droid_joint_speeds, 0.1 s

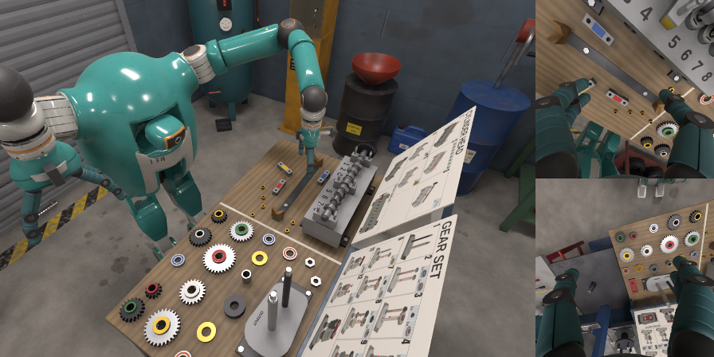R joints 125 85 -84 96 -62 107 131, 418 -319 1204, 0 1 -100, 0 100 1, 126, tips 0 -75 146, 12 74 147, -12 74 147. L joints 107 77 -100 100 -76 74 -2, 478 305 967, 0 2 -100, 72 -70 -1, 98, tips 0 58 146, 12 -57 146, -12 -57 147. Torso joints 471. Base. Camera 901 -341 1629, -49 53 -70, 73 69 1

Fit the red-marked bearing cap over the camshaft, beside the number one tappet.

[-0.07, -0.03, -0.04, -0.02, -0.01, -0.05, -0.03, 0.00, 0.000, 0.000, 0.000, 0.000, 0.000, 0.000, 0.000, 0.000, 0.000, -0.07, 0.01, -0.27, 0.73, -0.30, -0.36, -0.62, 0.22, 0.000, 0.000, 0.000, 0.000, 0.000, 0.000, 0.000, 0.000, 0.000, 0.013, 0.000, 0.000, 0.00]
